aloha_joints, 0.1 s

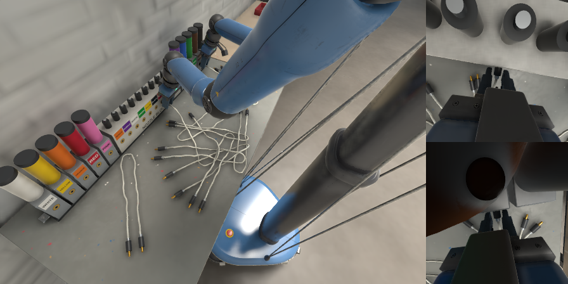R joints 22 20 66 7 -72 -26, 578 -394 909, 27 1 -96, 4 -100 0, 24. L joints -32 25 58 -10 -70 36, 562 -42 906, 28 1 -96, 4 -100 0, 24. Torso joints 845. Base. Camera 99 460 1507, 25 -55 -80, -88 -48 5
[-0.553, 0.433, 1.014, -0.168, -1.218, 0.633, 0.26, 0.391, 0.355, 1.146, 0.121, -1.252, -0.450, 0.26, 0.845, 0.000, 0.000, 0.000]

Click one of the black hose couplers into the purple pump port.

[-0.555, 0.422, 1.056, -0.165, -1.251, 0.630, 0.31, 0.392, 0.347, 1.182, 0.120, -1.281, -0.447, 0.26, 0.845, 0.000, 0.000, 0.000]
